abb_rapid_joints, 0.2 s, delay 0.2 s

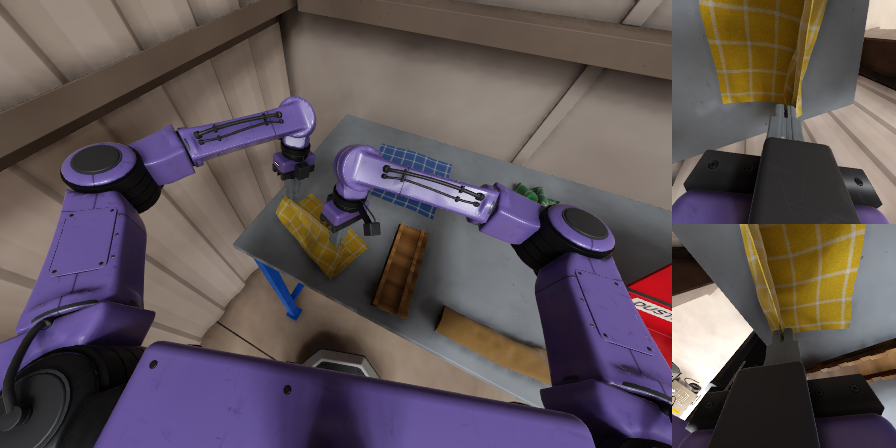R joints 83 17 95 96 -51 -105 64, 413 54 95, -18 16 -97, 72 -65 -24, 2. L joints 96 34 79 80 -42 -121 -45, 542 199 96, -18 16 -97, -71 66 25, 2. Torso joints 747. Base. Head 9 56. Camera 121 11 600, 55 8 -83, 15 -99 0
T_ROB_R: MoveAbsJ [83.1,16.6,95.0,95.6,-51.5,-104.6,63.7], vmax, fine, tool0;
T_ROB_R: g_MoveTo 2.0;
T_ROB_L: MoveAbsJ [96.0,33.7,79.2,80.4,-41.5,-120.7,-45.5], vmax, fine, tool0;
T_ROB_L: g_MoveTo 2.4;
Set_torso [746.6];
Set_base [0.0,0.0,0.0];
Set_head [8.7,56.1];

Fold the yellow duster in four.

T_ROB_R: MoveAbsJ [76.7,20.9,97.1,89.6,-50.2,-102.2,51.1], vmax, fine, tool0;
T_ROB_R: g_MoveTo 3.1;
T_ROB_L: MoveAbsJ [92.3,18.4,75.4,59.5,-37.5,-126.1,-47.9], vmax, fine, tool0;
T_ROB_L: g_MoveTo 3.1;
Set_head [8.7,55.9];
